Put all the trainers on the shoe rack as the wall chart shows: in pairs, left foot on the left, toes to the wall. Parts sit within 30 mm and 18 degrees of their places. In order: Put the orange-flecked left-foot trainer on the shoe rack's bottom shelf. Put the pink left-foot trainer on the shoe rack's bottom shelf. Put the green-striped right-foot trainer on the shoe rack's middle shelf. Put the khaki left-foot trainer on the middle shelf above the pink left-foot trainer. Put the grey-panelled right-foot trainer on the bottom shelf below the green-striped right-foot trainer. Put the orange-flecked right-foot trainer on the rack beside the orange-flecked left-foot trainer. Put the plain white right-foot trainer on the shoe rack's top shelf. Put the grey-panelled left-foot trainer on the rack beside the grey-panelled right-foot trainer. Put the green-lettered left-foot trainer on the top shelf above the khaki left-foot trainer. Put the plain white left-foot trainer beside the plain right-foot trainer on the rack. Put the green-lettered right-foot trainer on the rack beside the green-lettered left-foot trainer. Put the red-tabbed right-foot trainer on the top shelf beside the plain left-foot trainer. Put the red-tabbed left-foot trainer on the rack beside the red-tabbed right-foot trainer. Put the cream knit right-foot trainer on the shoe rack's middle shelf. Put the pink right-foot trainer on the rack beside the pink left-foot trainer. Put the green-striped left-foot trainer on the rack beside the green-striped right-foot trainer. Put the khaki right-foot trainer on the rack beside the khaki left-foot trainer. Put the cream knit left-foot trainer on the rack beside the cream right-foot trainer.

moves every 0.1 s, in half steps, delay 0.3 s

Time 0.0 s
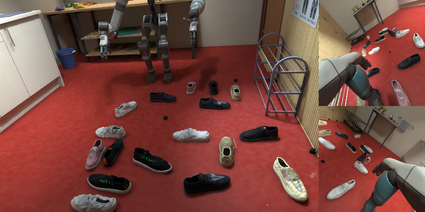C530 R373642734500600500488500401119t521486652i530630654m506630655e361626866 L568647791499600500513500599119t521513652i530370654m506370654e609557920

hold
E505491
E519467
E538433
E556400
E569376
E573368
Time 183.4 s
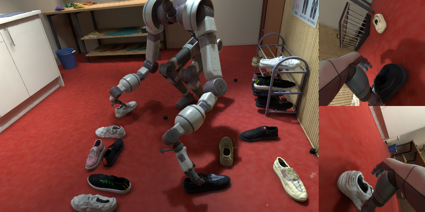C530 R386746693535582546420500560108t522494654i530622655m506622655e464679735 L529747471557582508486500599108t521506653i530378655m506378655e575665568

hold
R499500499
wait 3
R500514500 L500514500
R500530500t500501500i500499500m500499500 L500532500t500498500i500501500m500501500
R500554500t500504500i500496500m500496500 L499554501t500495500i500505500m500505500
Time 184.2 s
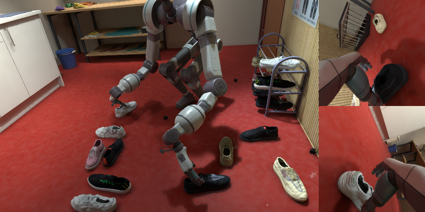C530 R385746693534582546420500560108t522494654i530622655m506622655e464679735 L529747471557582508486500599108t521506653i530378655m506378655e575665568

R500568500t500508500i500493500m500492500 L500566500t500492500i500508500m500508500
R503570500t500510500i500490500m500490500 L499568501t500490500i500510500m500510500
R503558500t499510500i500490500m500489500 L499560501t500489500i500510500m500511500
R500534500t499510500i500490500m500489500 L499536499t500489500i500511500m500511500
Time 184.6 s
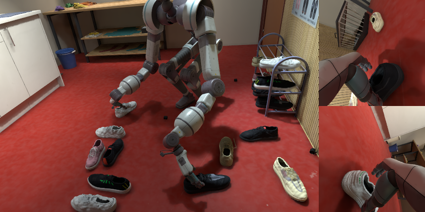C530 R385754693535582546420500560102t522497654i530619655m506620655e465679733 L529755471557582509486499599102t521503653i530381655m506381655e571666568

R500514500t500510500i500490500m500489500 L500516500t500489500i500511500m500511500
R500504500t500509500i500502500m499489500 Lt500490500i500499500m500511500
Rt500497500i500501500m500500499 Lt500502500m500511500
Rt501508500i500495500m500498499 Lt500497500i500503500m500501499
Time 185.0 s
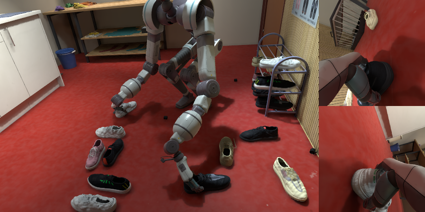C530 R385764693535582546420500560077t521509654i530607655m506606655e465680729 L528765471557582509486500599076t522490653i529393655m506394655e563666568

Rt502519498i500486499m500494498 Lt501485499i500512499m500504498
Rt502528497i500482499m500491499 Lt502472497i500519499m500505498
Rm500491499 Lt502470497i500518499m500508499
R500498500t502528496i499480498m500487499 L500498500t502470496i500520498m500511498
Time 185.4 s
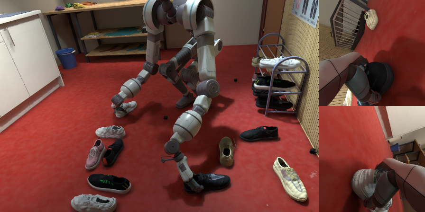C530 R385765693535582546420500560074t521511654i530606655m506604654e465680729 L529765471557582508486500599073t521490653i529394655m506399655e564666568

R500490500t502528496i499480498 L500490500t502471496i500521498m500512498
R500476500i499480498m500487498 L501476499
R497452500t501527496m501489498e495494518 L500452497
R497428500e494492525 L499428499e544496494
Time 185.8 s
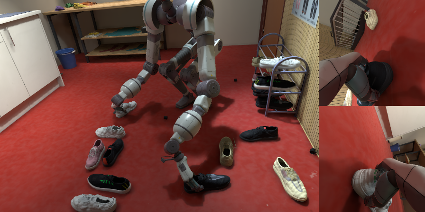C530 R386765693535582546420500560066t522515653i530603655m506601654e465680729 L529765471557582508486500599066t521485653i530397655m506401654e564666568

R497404500e494492528 L497404500e551492493
R500394500e494492528 L500394500e551492493
R494398500501496499500e495494521 L494398508500504497500e545492496
R490414501503490497500e508500506 L485412519500510497500e541494500
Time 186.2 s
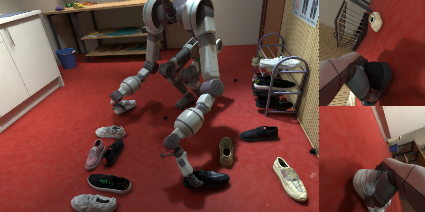C530 R385753693534582545420500560064t523516653i529601655m506599655e465679733 L529754471556582508486500599063t522484653i530399655m506403654e570666568

R484440501503480497500e517502500 L471440539501518499500e537500509
R476464501501472499500t499527496i500483498e514500509 L456466555501528499500e533506518
R470482501501466499500e501492527 L444486569500536497500e532508522
R469488499503462500500 L440492576500538497500e529508522
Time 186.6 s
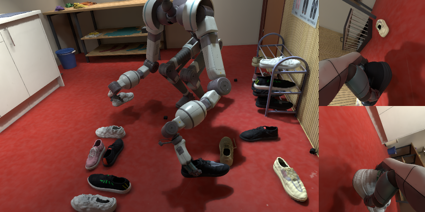C530 R384734693532582547417500556064t523516653i529601655m506599655e466678737 L526734474557582504492501600063t522484653i530399655m505403654e581664568

R472492496501460501500 L437496579500538497500e525508520
R475492491500460500500 L436498580501538499500e524506519
R475490488500460500500 L437496582501538499500e521504516
R478490485500460500500 L436496583501538499500e518504516
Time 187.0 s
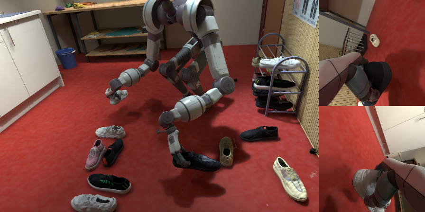C530 R377730694519582555406500533064t522516653i530601655m506599655e466677742 L515731488557582489517501598063t522484653i530399655m505403654e588666572

R481490482499462501500 L434496585499540499500e514504515
R484492480497462500500 L435496586499540499500e511504512
R486492477499460499500 L435496589501538499500e508504512
R488490476500460500500 L434496590501538499500e504504510
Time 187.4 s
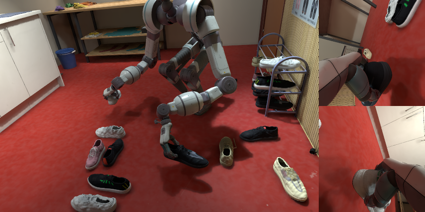C530 R372728691502582558400500504064t522516653i530601655m506599655e462672752 L501730505552581474545500589063t522484653i530399655m505403654e593667576

R494490473500460500500 L434496593500540500500e500504508
R496492473500462500500 L434496593500540500500t500473496m501508499e497506508
R499492470497462500500 L435496594500538500500e494506508
R501490469497460500500 L438496595500538500500e490506507
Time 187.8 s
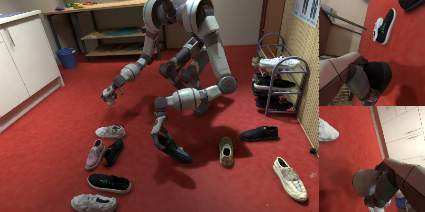C530 R368726686486582556403500475064t522516653i530601655m506599655e457667761 L487730523543581460568500573063t522484653i530399655m505403654e595668579

R508490468500460500500 L438496595500538500500e487506507
R511490468500460500500 L439496596500538500500e484508507
R514492468499460499500 L438496597500538500500e480508505
R518492469499460499500 L441496597500536500500e477508505
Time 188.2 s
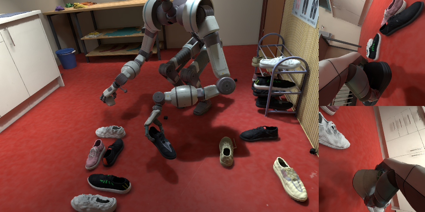C530 R368725679470582550414500449064t522516653i530601655m506599655e452660769 L473729543530581449586500551063t522484653i530399655m506403655e594669580

R522490468499462501500 L441494597500536500500e474508505
R525490468499462501500 L444496598500536500500e474508505
R531492468499460499500 L445496599500536500500e472508505
R532492470499460499500 L446496600499536501500e469508505
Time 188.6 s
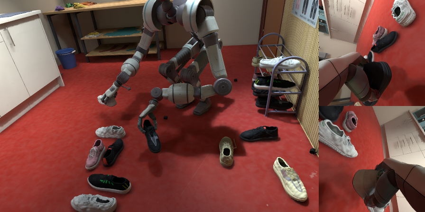C530 R371723672458582539433500426064t522516653i530601655m506599655e446653776 L460728563515581443597500526063t522484653i530399655m506403655e590671582

R536490471500460500500 L448496599499536501500e467506503
R539490471500460500500 L449496600500536500500e463506505
R543490476500460500500 L451496596500534500500e462506503
R547492477499462499500 L457496588500532500500e462506500
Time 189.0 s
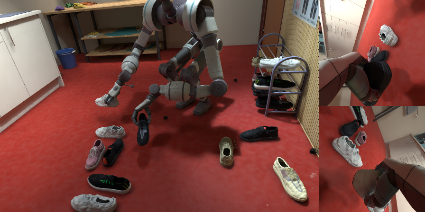C530 R377722665448582525456500410064t521516653i530601655m506599655e440644782 L448728584500580440600500500063t521484653i530399655m506403655e584673583

R549490479499462499500 L467498567500524500500e470504501
R551492482499460499500 L478498543500516500500
R554492484500460500500 L490498521
R558492486500460500500
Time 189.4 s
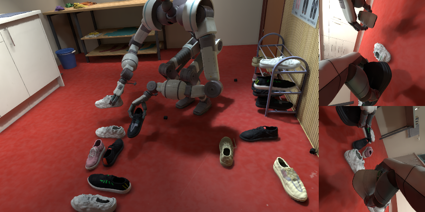C530 R386720659443582510483500401064t521516653i530601655m506599655e433635786 L438727604486580441597500476063t521484653i530399655m506403655e576674584

R561490489500460500500
R562490493499460499500
R562490496499460499500
R564492500500460500500
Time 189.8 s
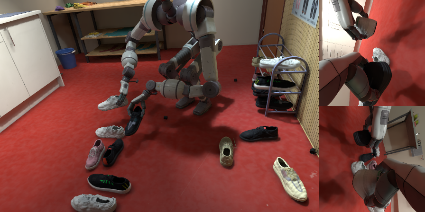C530 R398718655443582493513500401064t521516653i530601655m506599655e426626788 L436727608483580442596500471063t521484653i530399655m506403655e573674585

R566492503500460500500
R568492505501462499500
R568492510501462499500
R566492515500462500500
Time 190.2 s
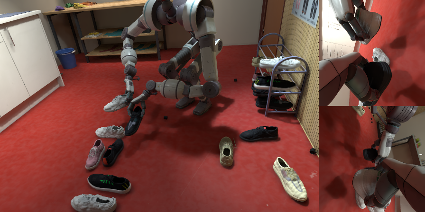C530 R411717654447581477541500409064t521516653i530601655m506599655e418616788 L436727608483580442596500471063t521484653i530399655m506403655e573674584

R560492514499464499500 L500498500
R549494511499472499500
R529496508501482499500t499527496
R515498505501492499500
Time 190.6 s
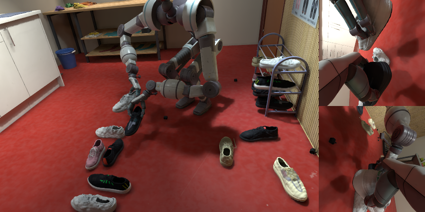C530 R426715656455582463564500423064t521516653i530601655m506599655e411608787 L436727608483580442596500471063t521484653i530399655m506403655e573674584

R504498502500496500500
R501498501
hold
hold
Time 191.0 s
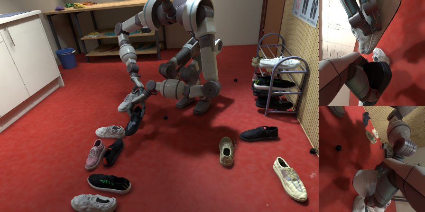C530 R432715657461582459573500431064t521516653i530601655m506599655e406603784 L436727608483580442596500471063t521484653i530399655m506403655e573674584

hold
B498499503
B495498509
B491496517
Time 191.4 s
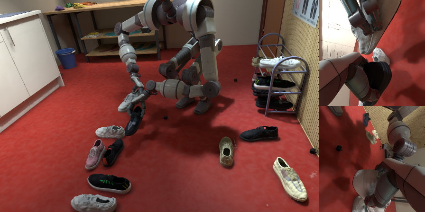C530 R432715657461582458573500432064t521516653i530600655m506599655e406603784 L436727608483580442596500471063t521484653i530399655m506403655e573674584

B487494524
Lt502473496i498518498m501508498 B483493530
B480491536
B476490542
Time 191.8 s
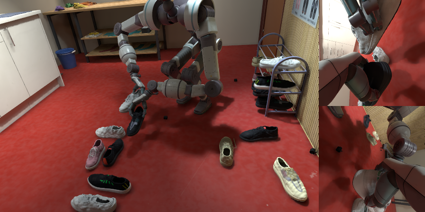C530 R434715656462582457575500434064t521516653i530600655m506599655e405603782 L440727607485580442597500475063t521484653i530399655m506403655e577674587

B473488549
B470487554
B468485559
B465483564
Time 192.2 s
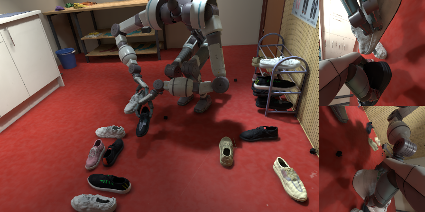C530 R444715651468582453583500444064t521516653i530600655m506599655e399603772 L456727603493580440599500487063t522484653i529399655m506403655e596674602

B462482569
B460481573
B459480577
B457479580
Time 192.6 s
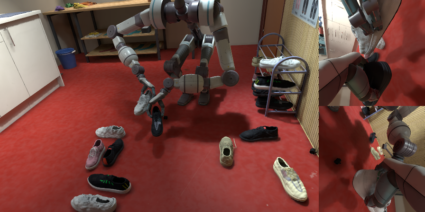C530 R458715647476582448591500458064t521516653i530600655m506599655e394603761 L477727602502580440600500503063t522484653i529399655m506403655e612674620

Rt501527496 B455478582
B454478584
L500498500498500500500 B454477586
B453477587
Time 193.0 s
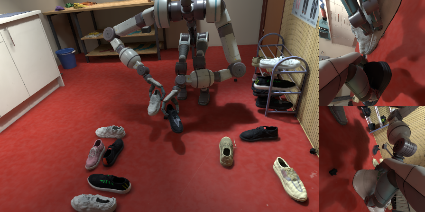C530 R477715645488582444598500480064t521516653i530600655m506599655e389603742 L506727605516580442597500526063t522484653i529399655m506403655e634674653

B453476588
B453477587
B453477587
Lt500473496 B454477585
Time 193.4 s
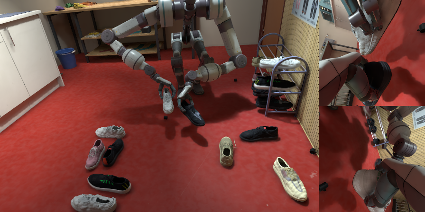C530 R499715648503582443600500505064t521516653i530600655m506599655e389603721 L537727617529580448587500549063t522484653i529399655m506403655e648674695

B455478584
B456479581
B457479579
B459480575
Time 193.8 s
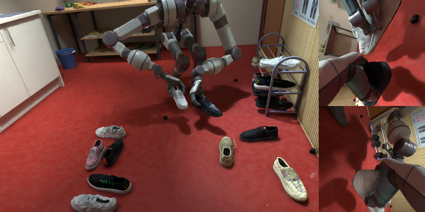C530 R519715657517582445595500530064t521516653i530600655m506599655e395603699 L564727636542580457572500570063t522484653i529399655m506403655e652674740

B461481572
B463483567
B466484563
B469486558
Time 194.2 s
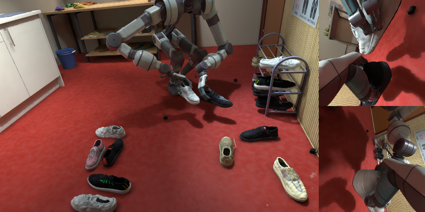C530 R535715669529582451586500551064t521516653i530600655m506599655e404603681 L583727659550580467554500584063t522484653i529399655m506403655e645674780

B471487552
B474489546
B478490540
B481492535
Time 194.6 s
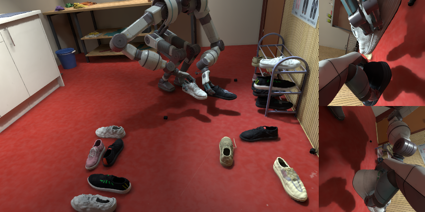C530 R545715681537582457575500566064t521516653i530601655m506599655e415603669 L595727680555580477538500592063t522484653i529399655m506403655e633674811

B485493528
Rt502527496 B488495521
B492497514
B496498507
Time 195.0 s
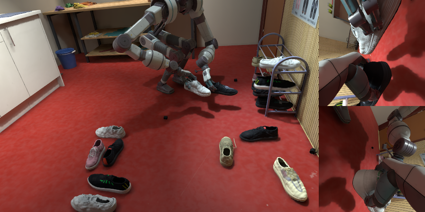C530 R551715690542582462567500574064t521516653i530600655m506599655e425603661 L600727695558580484526500596063t522484653i529399655m506403655e620674833

hold
hold
hold
hold
